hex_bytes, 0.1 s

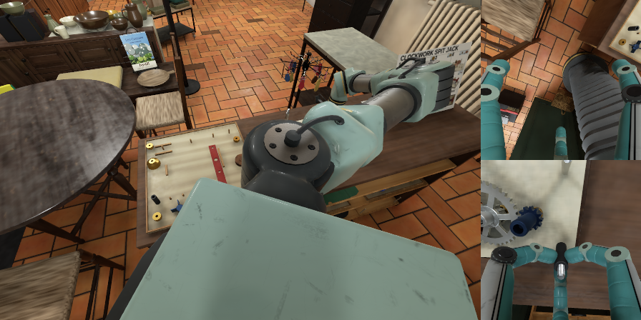R 346 598 589, 0 100 0, 99 0 -13, 11, tips 0 -14 132, 13 7 132, -11 6 132. L -459 278 21, 0 100 0, 32 0 95, 142, tips 0 82 147, 71 -41 147, -71 -41 147. Base. Head -71 53. Camera 652, 0 80 60, 100 0 0

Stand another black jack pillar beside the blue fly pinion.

800800800800800800FFF800800800800800800800800800800800800800800800000800800800800800800800800800800800800800800
